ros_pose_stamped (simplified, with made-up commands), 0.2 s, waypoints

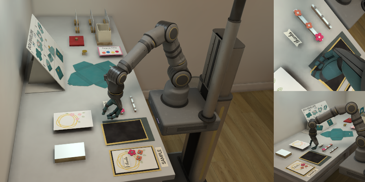R 445 166 49, 63 1 -77, -77 -1 -63, 16, tips 13 25 104, 18 53 106, 4 54 105. Base. Camera 587 1155 900, -22 -79 -58, -97 21 7
pose: {position: {x: 0.4453, y: 0.1659, z: 0.0493}, orientation: {x: -0.671, y: 0.661, z: -0.237, w: 0.238}}
gripper: {position: 0.0160}
thumb: {thumb_x: 0.0129, thumb_y: 0.0251, thumb_z: 0.1041}
index: {index_x: 0.0176, index_y: 0.0534, index_z: 0.1057}
middle: {middle_x: 0.0036, middle_y: 0.0539, middle_z: 0.1053}
base: {forward: 0.0000, left: 0.0000, turn_left: 0.000}

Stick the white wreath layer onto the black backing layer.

pose: {position: {x: 0.4753, y: 0.1517, z: 0.0444}, orientation: {x: -0.637, y: 0.630, z: -0.314, w: 0.315}}
gripper: {position: 0.0156}
thumb: {thumb_x: 0.0130, thumb_y: 0.0247, thumb_z: 0.1042}
index: {index_x: 0.0177, index_y: 0.0535, index_z: 0.1057}
middle: {middle_x: 0.0036, middle_y: 0.0544, middle_z: 0.1049}
